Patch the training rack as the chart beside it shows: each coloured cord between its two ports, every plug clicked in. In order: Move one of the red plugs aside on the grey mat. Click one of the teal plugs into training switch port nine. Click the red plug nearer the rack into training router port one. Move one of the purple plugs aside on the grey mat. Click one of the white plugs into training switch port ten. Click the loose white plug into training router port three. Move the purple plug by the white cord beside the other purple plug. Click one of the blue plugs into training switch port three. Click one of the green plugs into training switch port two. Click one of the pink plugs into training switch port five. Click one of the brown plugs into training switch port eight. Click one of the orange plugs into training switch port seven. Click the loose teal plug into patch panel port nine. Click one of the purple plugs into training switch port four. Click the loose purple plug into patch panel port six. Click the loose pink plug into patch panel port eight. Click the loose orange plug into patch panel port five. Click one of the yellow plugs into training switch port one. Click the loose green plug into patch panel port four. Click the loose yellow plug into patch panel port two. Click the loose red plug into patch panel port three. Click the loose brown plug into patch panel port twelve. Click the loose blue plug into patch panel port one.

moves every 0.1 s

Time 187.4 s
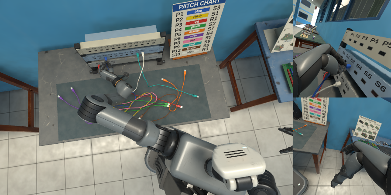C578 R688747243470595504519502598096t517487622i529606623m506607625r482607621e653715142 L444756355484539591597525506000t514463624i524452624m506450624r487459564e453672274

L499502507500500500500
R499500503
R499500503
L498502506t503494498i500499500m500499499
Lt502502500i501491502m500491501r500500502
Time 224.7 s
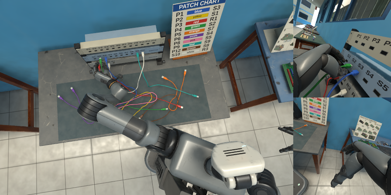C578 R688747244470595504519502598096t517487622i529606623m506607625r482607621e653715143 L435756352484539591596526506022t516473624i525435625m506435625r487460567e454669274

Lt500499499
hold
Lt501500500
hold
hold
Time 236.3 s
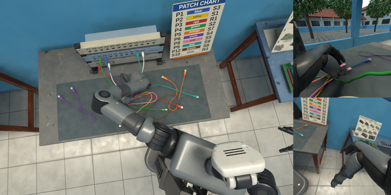C578 R688747244470595504519502598096t517487622i529606623m506607625r482607621e653715143 L457790302438576481505528596020t517472624i525435625m506435624r487460567e455699285

L486517495503502491500
L489517497502502493500
L495516498
L498512500
L500506500
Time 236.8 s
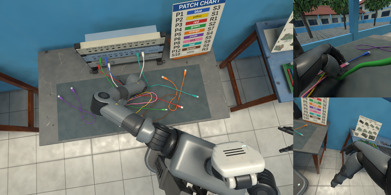C578 R688747244470595504519502598096t517487622i529606623m506607625r482607621e653715143 L453799300445582485509524597020t517472624i525435625m506435624r487460567e454700284

L500503500
hold
hold
hold
L500501499t500498500i500503500m500502500
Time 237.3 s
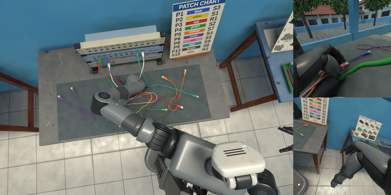C578 R688747244470595504519502598096t517487622i529606623m506607625r482607621e653715143 L453799300445582485510524597020t517471624i525435625m506435624r487460567e455700284

Lt500496500i500505500m500504500
Li499505500m500504500
L500501499t500495500i499506500m500505500
Lt500496500i499506500m500505500
Lt500496500i499506500m500505500
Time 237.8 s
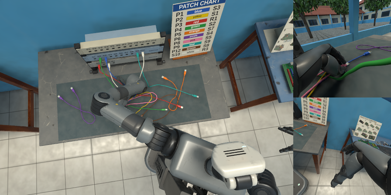C578 R688747243470595504519502598096t517487622i529606623m506607625r482607621e653715143 L453799300445582485510525596009t517466624i524442625m506439625r487460567e455700284

Lt500497499i500503499m500502499
Lt501490497i499507498m500506498r500500498
Lt502483494i499510496m500509496r500500497
Lt502482494i499511496m500510496r500500497
Lm500510496r500500497
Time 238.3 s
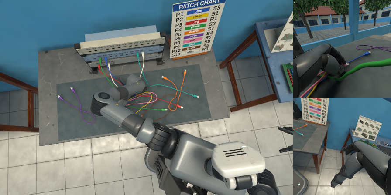C578 R688747243470595504519502598096t517487622i529606623m506607625r482607621e653715143 L453799300445582484509525596005t517463623i524443626m506440625r487460564e455700284

L500502501r500500497
Lr500500497
Lr500500497
hold
Lr500499497
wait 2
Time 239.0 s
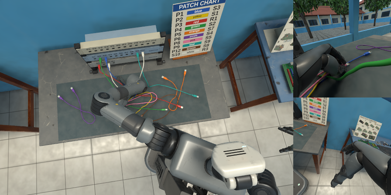C578 R688747243470595504519502598096t517487622i529606623m506607625r482607621e653715143 L453799300445582485509525596005t517462623i524443626m506440625r487459558e455700284

L500496501r500499499
L500489501
L500480500501503500500t501488496i499507498m500510496r500499499
L500473499500506500500t501490497i500503499m500508497
L501472498499509501500
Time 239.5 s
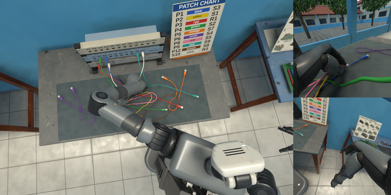C578 R688747244470595504519502598096t517487622i529606623m506607625r482607621e653715143 L453791300444582488514524596002t517462623i524449624m506439626r486458556e453693282

L501475498499511502500m500508496
L500482499500510502500
L500489500500507501500
L500495500499504501500
hold
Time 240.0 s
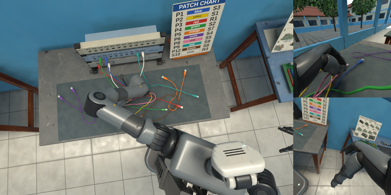C578 R688747244470595504519502598096t517487622i529606623m506607625r482607621e653715143 L453782300441581496528525593002t518462623i524448624m506440625r486458556e453686281

hold
hold
hold
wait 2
L500492500501505501500
L501484501501510502500
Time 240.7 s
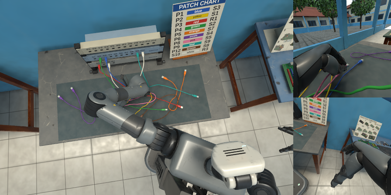C578 R688747244470595504519502598096t517487622i529606623m506607625r482607621e653715143 L453781300441580498530525592002t518462623i524448624m506440625r486458556e453685280

L503475506501517503500
L505470513501522504500
L507470520501524505500
L508473525501525506500t500488495i500504498
L508476528502526506500t500486494m500509496
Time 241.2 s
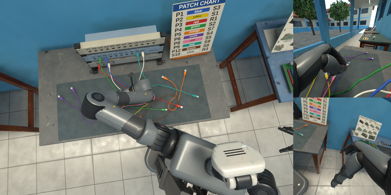C578 R688747243470595504519502598096t517487622i529606623m506607625r482607621e653715143 L455768308439577520559526577002t518462623i524448624m506440625r486458556e453676278

L508477529503526506500t501484494i500505498m500510496
L508478529503525506500
L508478529503525507500
L508480530502526507500
L506482532502526506500
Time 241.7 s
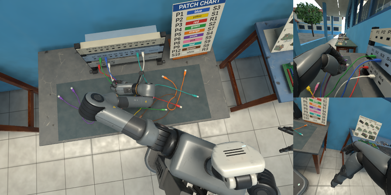C578 R688747244470595504519502598096t517487622i529606623m506607625r482607621e653715143 L461754327450568554586533539001t517461623i524449624m506439626r486458556e454671276

L504486535503526506500
L502491537504526506500
L500498537503526506500
L497503536502524505500
L496506531502517504500
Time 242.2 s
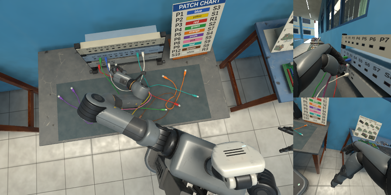C578 R688747244470595504519502598096t517487622i529606623m506607625r482607621e653715143 L462751347474561575591541498001t517461623i524449623m506439626r486458556e455666274

L495508525502510502500
L496507517
L498504509501501500500
Lt500488496i500503499m500509496
L500500501t500490496i500502499m500508496
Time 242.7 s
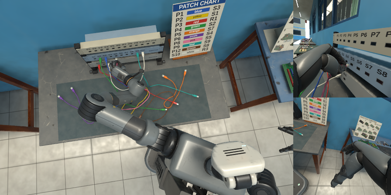C578 R688747244470595504519502598096t517487622i529606623m506607625r482607621e653715143 L461754355480558579590543491001t517462623i524449623m506439626r486458556e454671275

hold
hold
Lm500508497
hold
L499500501
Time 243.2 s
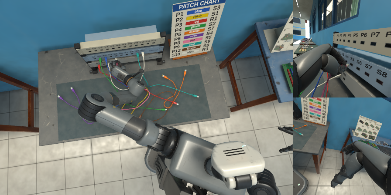C578 R688747244470595504519502598096t517487622i529606623m506607625r482607621e653715143 L461754355480558579590543491002t517462623i524449623m506440625r486458556e454671275

L499500504
L500500506
L500501507500500501500
L499501507
L499500505
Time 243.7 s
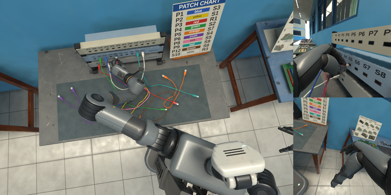C578 R688747244470595504519502598096t517487622i529606623m506607625r482607621e653715143 L461754358479558579589544491002t517462623i524449623m506440625r486458556e453673276

L499499504
L500499503
L500500504
L500501506
L499501507t501487496
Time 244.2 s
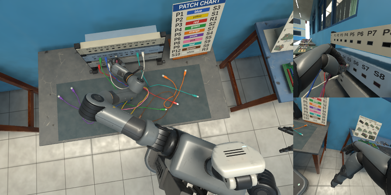C578 R688747243470595504519502598096t517487622i529606623m506607625r482607621e653715143 L461754360479558579589544491002t517463623i524449623m506440625r486458556e453674276

L499501508t501485495i500503499m500508497
L498502509t501483494m500508497
hold
hold
hold
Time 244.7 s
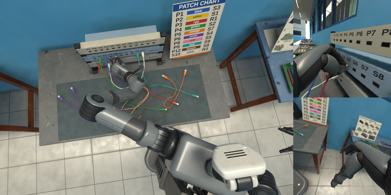C578 R688747243470595504519502598096t517487622i529606623m506607625r482607621e653715143 L461754360479558579590544491001t517463623i524450623m506441624r486458556e453675276

L498501503
L499500498
L500500496
L500500496
L501499496t501486495i500502499
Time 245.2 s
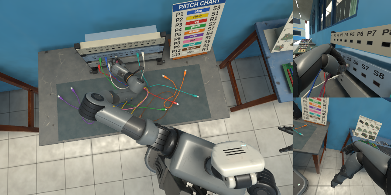C578 R688747244470595504519502598096t517487622i529606623m506607625r482607621e653715143 L461754359479558579590544491001t517462623i524449623m506440626r486458556e453673276

L500499497t501489496i500501500m500508497
hold
R500500501
L499500500
hold
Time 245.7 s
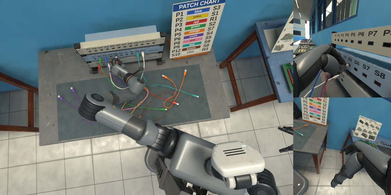C578 R688747244470595504519502598096t517487622i529606623m506607625r482607621e653715143 L461754358479558579589544491001t518462623i524449624m506439626r486458556e453673276

R500500499 L501500500
L501500500
hold
hold
L501500500500501502500
hold
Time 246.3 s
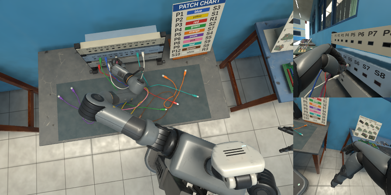C578 R688747244470595504519502598096t517487622i529606623m506607625r482607621e653715143 L461754358479558579589544491001t518462623i524449624m506439626r486458556e453673276

L500500501500501501500
L500500502
L500500503
L500500504
L499500505
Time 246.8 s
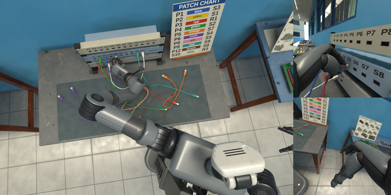C578 R688747244470595504519502598096t517487622i529606623m506607625r482607621e653715143 L461754359479558579588546490001t518462623i524449624m506439626r486458556e453674276

L499500506
L499501506
L500502506t500487495i500502499m500509496
L500502506t500486495
Lt501484494i500504498m500510495
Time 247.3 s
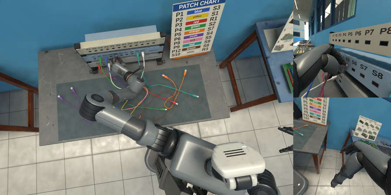C578 R688747243470595504519502598096t517487622i529606623m506607625r482607621e653715143 L461754361479557579588546490001t517462623i524449624m506440626r486458556e453676276

hold
hold
Lm500510496
Lt501485494m500509496
Lt500493497i500502499m500505498
Lt500501500i500499500m500501500
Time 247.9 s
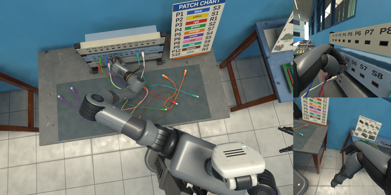C578 R688747243470595504519502598096t517487622i529606623m506607625r482607621e653715143 L461754361479557579588546490002t517462623i524449623m506439625r486458556e453676276

Lm500499500
Lt500501500i500498500m500498500
Lt500502500i500497500m500498500
Lt500503500i500496500m500497500
L500500500t500507500i501488501m500494499r500501504
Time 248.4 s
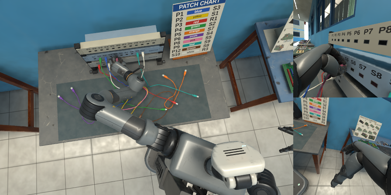C578 R688747244470595504519502598096t517487622i529606623m506607625r482607621e653715143 L461754362479558579588545490008t517465623i524446623m506436625r486458556e453676276

Lm500496499r500501505
Li501493501m500499499r500501505
Lm500502500r500501506
Lr500501505
L500500499
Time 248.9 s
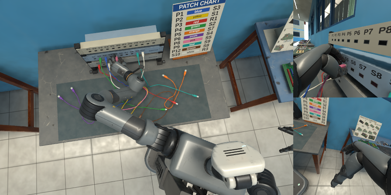C578 R688747244470595504519502598096t517487622i529606623m506607625r482607621e653715143 L461754362479558579589545490020t517471623i525435625m506434625r487460565e453676276

Lt500500501m500501500r500500502
L500499498
L500500495504499497500
L499504491510497491500
L499506489515496488500
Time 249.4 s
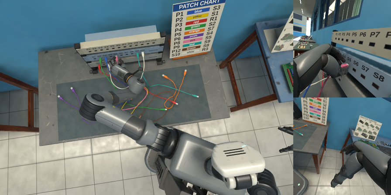C578 R688747244470595504519502598096t517487622i529606623m506607625r482607621e653715143 L461755360481553583591540495020t517471624i525435625m506435625r487460567e452676276

L498506489516496487500
L498506492513498489500
L499503496507499494500
L500501498
hold
hold
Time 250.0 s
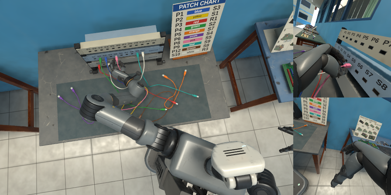C578 R688747244470595504519502598096t517487622i529606623m506607625r482607621e653715143 L460756356484540590596526505020t517471624i525435625m506435625r487460567e452680276

Lt500499500
L500500498501500500500t500494500i500505500m500505500
L500500497
L500500498500499499500t500494500i500505500m500505500
Lt500494500i500505500m500505500
L500500500500500500500t500494500i500505500m500505500
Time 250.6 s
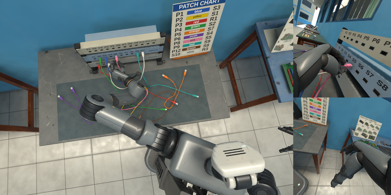C578 R688747244470595504519502598096t517487622i529606623m506607625r482607621e653715143 L460756356484539590597525506007t517464624i525441625m506441625r487460567e452679276

Lt500494500i500505500m500505500
Lt500493499i499505500m500505500
L499500501t500498499i500501500m500505500
L499500502m500506500
L499500503t501496499i500503499m500502499
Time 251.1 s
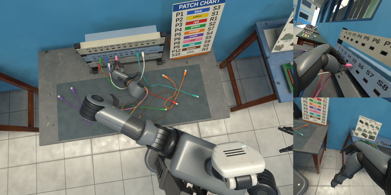C578 R688747243470595504519502598096t517487622i529606623m506607625r482607621e653715143 L460756356484539591596526506000t516462624i524444625m506449625r487460567e452679276

L500500504t501489497i499506498m500502498r500500499
L500500505m500502498r500500498
L499500507t502489497i499507498m500503498
L499501509t502488497r500500498
L499501512t502487496i499508497m500504498r500500498
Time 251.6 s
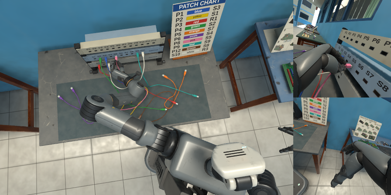C578 R688747243470595504519502598096t517487622i529606623m506607625r482607621e653715143 L460756356483539590596526506000t515460624i524444626m506449624r487460565e452680276

L498501515
L498502517t503485495i499510497m500505498r500500498
R499500503 L500502518
R499500504 L501503518t504482493i499510496m500505497
L502503518
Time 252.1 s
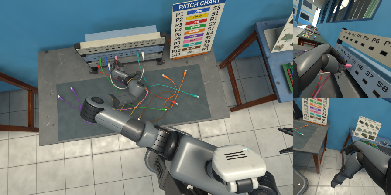C578 R688747242470595504519501598096t517487622i529606623m506607625r482607621e653715143 L460756357483539590596526507000t515460624i524445626m506449624r487460562e451682276

L501502515t504481493i499512496m500507497r500499499
L499501511t504480493i499513495m500507497
L498501510
L499501510t505478492i499514495m500507496r500500499
L499501510
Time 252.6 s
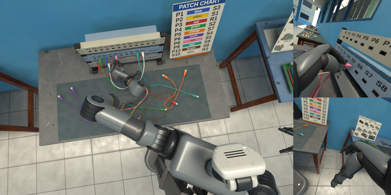C578 R688747243470595504519502598096t517487622i529606623m506607625r482607621e653715143 L460756357483539590596526507000t515459624i524444626m506450624r487459561e452681276

R499500504 L498501510t505477490i499515494m500509495
Lt505476490i499516493
hold
R499500504 L498501509t505474489i499517493m500510495r500500499
L499501506
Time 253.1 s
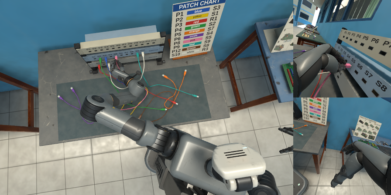C578 R688747243470595504519502598096t517487622i529606623m506607625r482607621e653715143 L460756357483539590596525507000t515458624i524443626m506450624r487459560e452680276

L499502503t505472488i498519493m500511494
L499502505t506472487i498519492r500499499
L499502508t506471486i498520492m500512493
L498503513
L497503517t506469485i498521491m500513492r500500499
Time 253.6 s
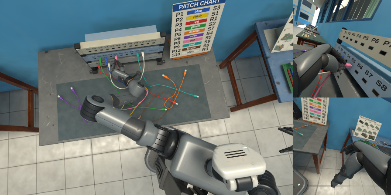C578 R688747243470595504519502598096t517487622i529606623m506607625r482607621e653715143 L460756357483539591596526507000t515457624i524443626m506450624r487458559e452681276

L497504519t506468484m500514492
R499500505 L498504521t507467483i498522490
L499504521
R498499506 L500504520t507465482i498523490m500515491
R499500505 L499503516
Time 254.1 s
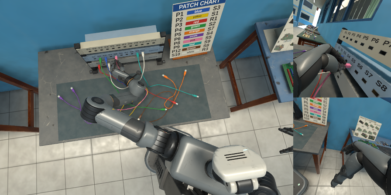C578 R688747242470595505519501598096t517487622i529606623m506607625r482607621e653715143 L461756357482539590596526508000t515457624i524443626m506450624r487458558e451683276

L498502512t507464480i498524489m500516490r500499499
L498501511
L498501511
R499499504
R499500505 L498502511
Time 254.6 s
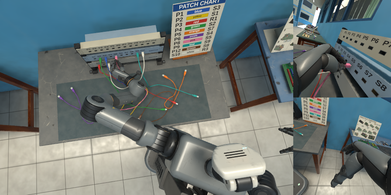C578 R688747242470595504519502598096t517487622i529606623m506607625r482607621e653715143 L461756357483539590596526507000t515457623i524443626m506450624r486457557e452681276

R499500505
hold
hold
L500501508
R499500504 L501501504
L501501505
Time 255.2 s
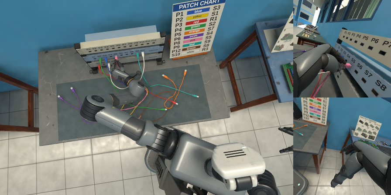C578 R688747243470595504519502598096t517487622i529606623m506607625r482607621e653715143 L461756357483539591596526507000t515456623i524443626m506450624r486457557e452681276

L501501508
L500502513
L500503519
L500504522
L500504523
